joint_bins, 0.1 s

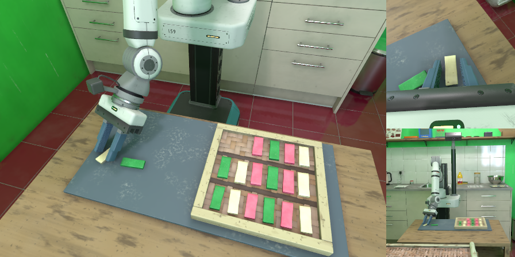R joints -6 48 110 45 -26 -22, 702 -1 804, 66 -24 -72, -34 -94 0, 33. Torso joints 485. Camera 955 308 1242, -64 -23 -73, -31 95 -2

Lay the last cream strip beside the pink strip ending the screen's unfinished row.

128 128 128 128 128 128 42 128
